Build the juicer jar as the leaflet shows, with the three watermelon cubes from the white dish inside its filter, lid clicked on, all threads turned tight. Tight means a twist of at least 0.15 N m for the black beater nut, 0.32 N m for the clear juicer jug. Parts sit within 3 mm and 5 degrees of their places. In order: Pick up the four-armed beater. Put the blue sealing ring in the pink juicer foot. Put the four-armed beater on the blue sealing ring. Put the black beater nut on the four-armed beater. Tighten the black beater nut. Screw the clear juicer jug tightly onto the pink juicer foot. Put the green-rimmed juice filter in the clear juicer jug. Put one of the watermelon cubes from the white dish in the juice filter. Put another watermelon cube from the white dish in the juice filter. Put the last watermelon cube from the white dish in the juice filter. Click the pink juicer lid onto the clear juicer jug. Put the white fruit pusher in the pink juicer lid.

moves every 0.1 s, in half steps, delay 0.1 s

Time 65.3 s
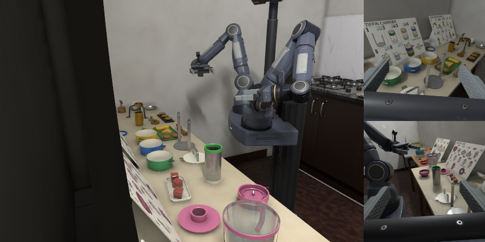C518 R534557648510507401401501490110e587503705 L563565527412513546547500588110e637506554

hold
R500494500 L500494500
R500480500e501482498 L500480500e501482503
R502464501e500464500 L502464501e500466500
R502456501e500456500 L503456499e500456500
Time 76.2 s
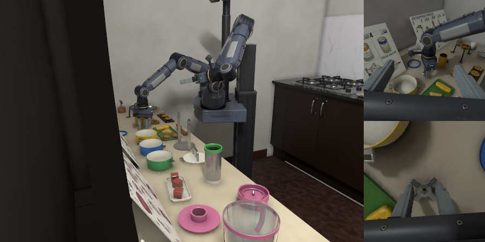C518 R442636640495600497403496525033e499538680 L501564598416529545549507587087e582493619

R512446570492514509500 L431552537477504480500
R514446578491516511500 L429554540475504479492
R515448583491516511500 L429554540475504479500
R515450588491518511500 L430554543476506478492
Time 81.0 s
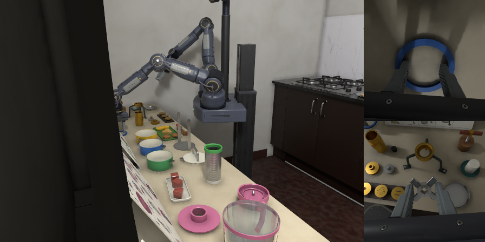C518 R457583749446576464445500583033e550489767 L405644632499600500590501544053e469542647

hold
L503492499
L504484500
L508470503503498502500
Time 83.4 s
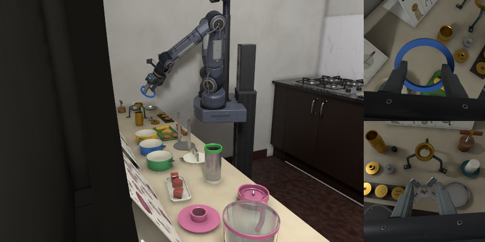C518 R457583749446576464445500583033e550489767 L454580631448577538559500580053e548489609

L503496499
L502498501
hold
hold
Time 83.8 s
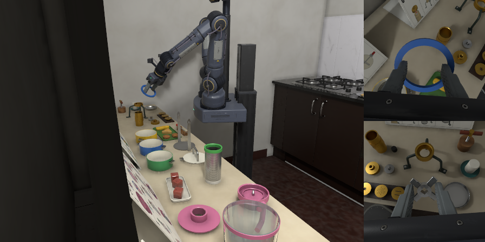C518 R457583749446576464445500583033e550489767 L454579631448577538559500581053e548490608

hold
B499503501
B497508502
B495513503
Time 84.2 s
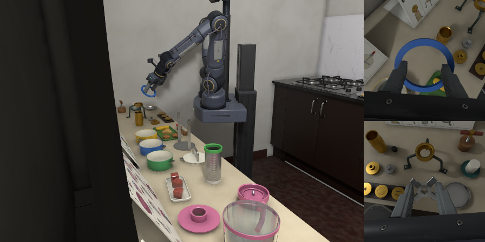C518 R457583748446576464444500583033e550489765 L454579629448577538559500581053e549489607

B493518505
B492524507
B490530508
B487535509
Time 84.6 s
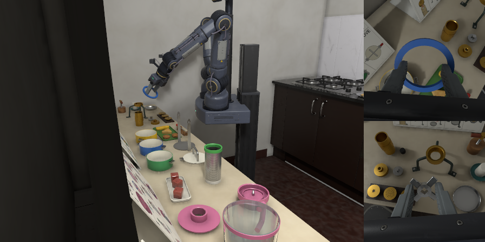C518 R460583733447576463442500582033e552489755 L460579615447577537557500582053e554490596

B486538510
B484543512
B482547513
B481551514
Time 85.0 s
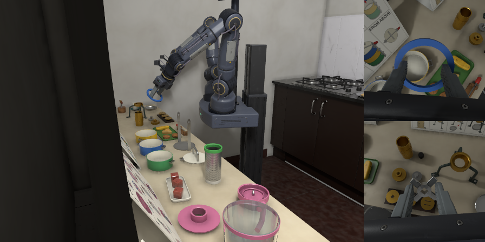C518 R464583713449576461440500580033e556489736 L468579595446577535555500584053e564490577

R504498498 B480554515
B478559516
B477562517
B477563517
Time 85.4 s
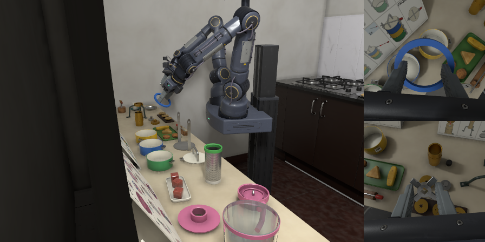C518 R474583679451576458436500577033e563489710 L484579561444577532550500587053e578490553

B475566518
B475566518
B474568518
B474571519
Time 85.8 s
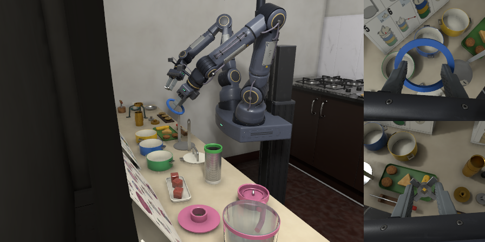C518 R485583645453576456432500573033e572489681 L501579527443577529545500589053e596490524

B474569519
B474570519
B474568518
B474568518
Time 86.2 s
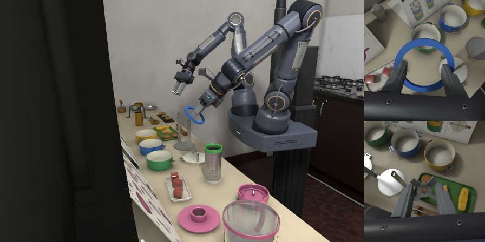C518 R499583610456576453428500569033e584489651 L522580493441577526540500592053e616489496

B476565518
B476565518
B477562517
B478559516
